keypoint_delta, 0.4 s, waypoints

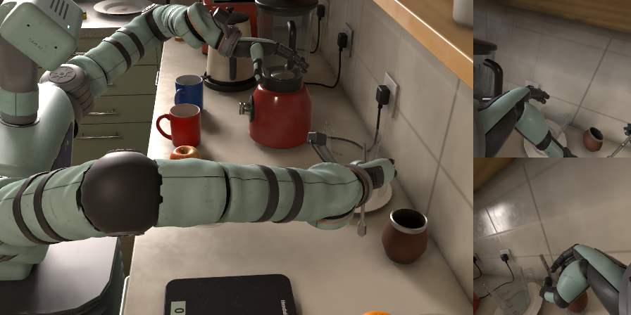R 217 472 743, -2 45 89, 99 -9 7, 4, tips 15 26 91, 15 50 92, 5 37 56. L 94 397 964, 52 50 -69, -80 0 -60, 81, tips 12 19 99, 18 -97 99, 3 -97 101. Camera 684, 0 52 85, 100 0 0

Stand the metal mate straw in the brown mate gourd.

R551482477585431518575435501t500504498i501497499m500501499 L500500500504500503497500497t500500500i500500500m500500500
